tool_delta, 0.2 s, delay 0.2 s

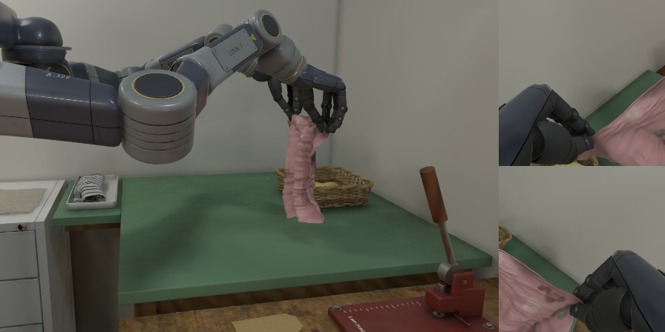R 151 117 926, 22 95 21, 88 -29 37, 0, tips 15 42 124, 22 51 126, 4 47 126, -12 46 121, -28 49 110. L 104 115 1106, 29 96 -4, -95 29 -9, 0, tips 15 -42 125, 22 -51 126, 6 -48 125, -13 -47 122, -28 -49 110. Base. Camera 385, 0 21 98, 100 -2 0

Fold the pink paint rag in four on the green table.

R490507544494499500501t506538478i496476488m501489493r500500500l500501500 L492493545506500499500t506461477i496525488m498511494l500499500 B500500500
